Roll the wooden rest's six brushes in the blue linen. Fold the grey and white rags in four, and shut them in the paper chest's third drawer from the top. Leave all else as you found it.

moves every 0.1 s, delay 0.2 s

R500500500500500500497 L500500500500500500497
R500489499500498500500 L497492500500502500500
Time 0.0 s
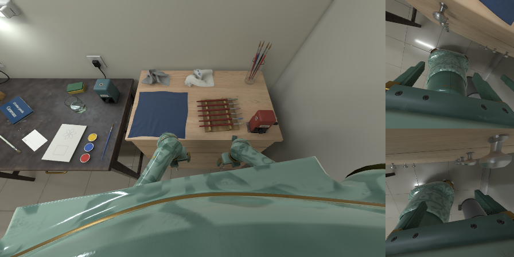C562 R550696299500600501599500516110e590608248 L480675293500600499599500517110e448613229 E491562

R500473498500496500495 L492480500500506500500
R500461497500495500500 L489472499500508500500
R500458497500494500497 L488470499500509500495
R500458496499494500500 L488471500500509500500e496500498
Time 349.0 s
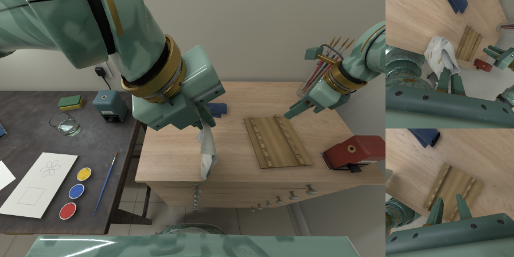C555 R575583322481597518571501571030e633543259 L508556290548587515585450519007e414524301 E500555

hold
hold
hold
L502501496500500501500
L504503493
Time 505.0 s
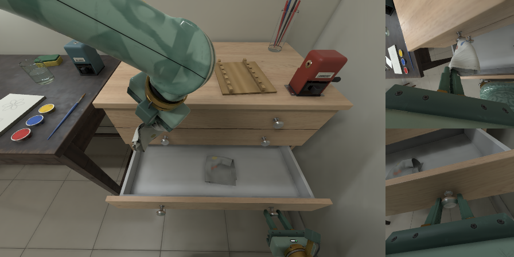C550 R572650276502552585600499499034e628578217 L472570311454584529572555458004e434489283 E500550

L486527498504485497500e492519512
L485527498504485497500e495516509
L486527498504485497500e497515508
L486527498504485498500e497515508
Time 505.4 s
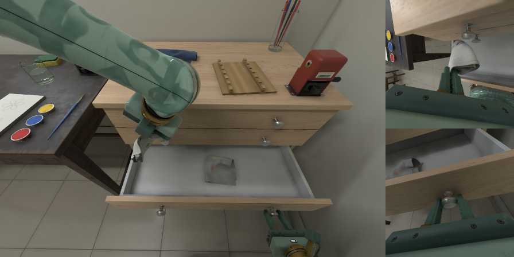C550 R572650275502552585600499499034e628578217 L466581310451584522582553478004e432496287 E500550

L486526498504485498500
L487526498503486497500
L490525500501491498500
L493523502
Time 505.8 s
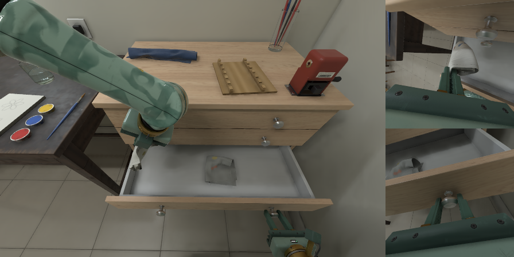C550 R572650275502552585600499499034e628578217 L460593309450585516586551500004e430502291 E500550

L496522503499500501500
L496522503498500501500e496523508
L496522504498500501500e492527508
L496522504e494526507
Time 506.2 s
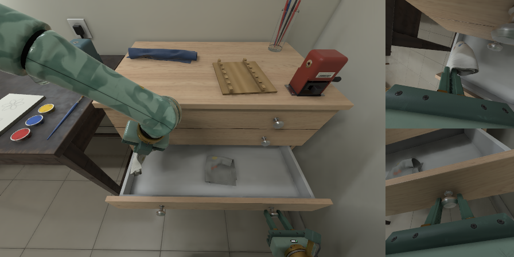C550 R572650275502552585600499499034e628578217 L456603310449585512586550507004e430509294 E500550

L496522503499500501500e498523506
L496521503498500501500e496524505
L496521503498500501500e494527504
L496521503e495524503
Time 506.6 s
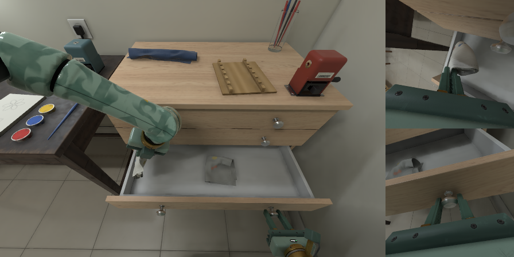C550 R572650275502552585600499499034e628578217 L455613312448585510585552505004e428520297 E500550

L497513502
L499504500500500500500
hold
hold
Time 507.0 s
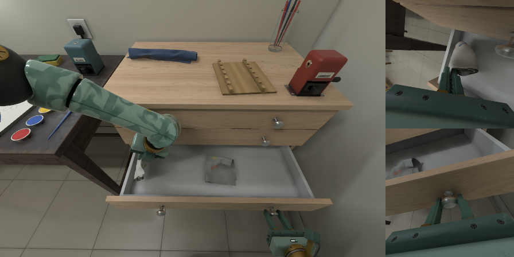C550 R572650275502552585600499499034e628578217 L453621313447585508585553504004e426529298 E500550

L500499500
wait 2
L500500500
L502504501500500502500
L504508501499500503500
L504510501499500504500e512512503
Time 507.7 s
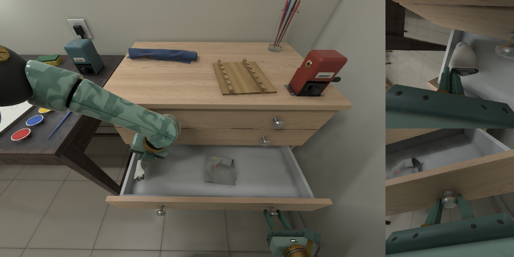C550 R572650275502552585600499499034e628578217 L453621313447585508585553504004e426529298 E500550

L504510501500500504500e510515502
L504510502500500504500e509516502
L505509502500499504500e510516501
L506508501499499503500
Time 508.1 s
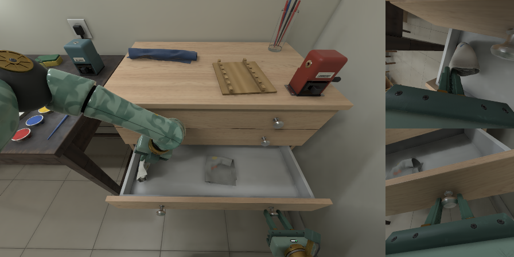C550 R572650275502552585600499499034e628578217 L455625314443582507582557504004e431534299 E500550

L507506501500500503500
L508506501500500503500
L508506501500500503500
L508505501499500503500
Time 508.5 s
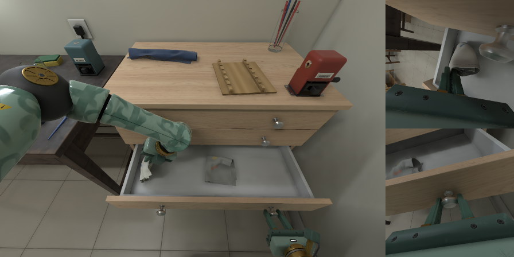C550 R572651276502552585600499499034e628578218 L457629315439579506579561504004e436539300 E500550

L509505501499500503500e511512500
L509505501500500503500e509514499
L508506500500500503500e510514498
L510505500
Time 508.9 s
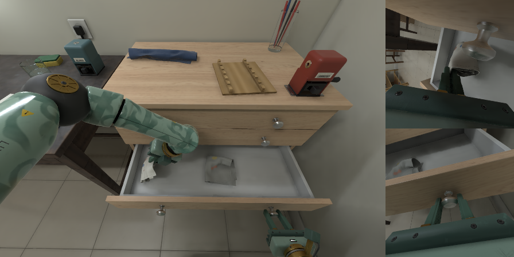C550 R572651276502552585600499499034e628578217 L461631315435576505576565503004e442543300 E500550

L511506500500500501500
L511506501500500501500
L512506501500500501500
L512506501499500501500
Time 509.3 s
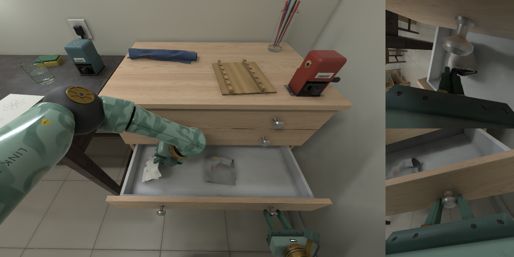C550 R572651276502552585600499499034e628578218 L465634315433574504574567503004e446548299 E500550

L512507500499500501500
L512506501500500501500
L511506501500500501500e511514496
L507503501500500501500
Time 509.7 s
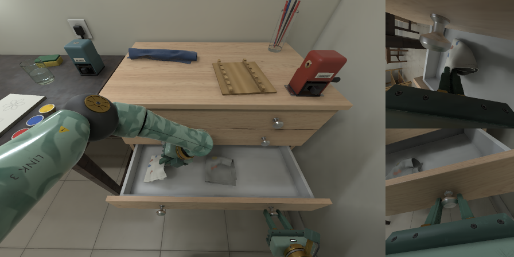C550 R572651276502552585600499499034e628578217 L470637316432573503573568502004e453552298 E500550

hold
L500499500
hold
hold
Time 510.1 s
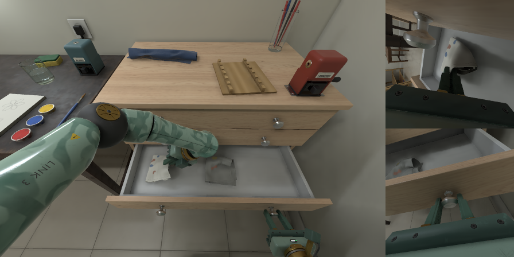C550 R572651276502552585600499499034e628578217 L473639316431572503572569502004e456555296 E500550

L502503503
L503506506499500500500e502513496
L503508507e502517495
L502507506499500500500e502515495
L502506502
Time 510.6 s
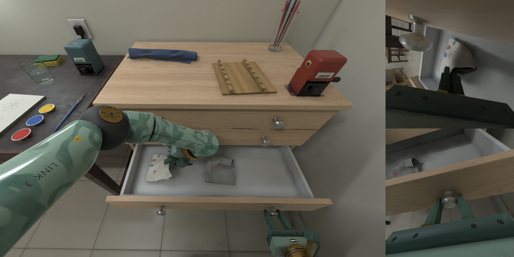C550 R572651276502552585600499499034e628578217 L473640317431572502572569502004e456558296 E500550

L501504497500501501500
L500503495
R500499499 L501503494500500501500
L501503494
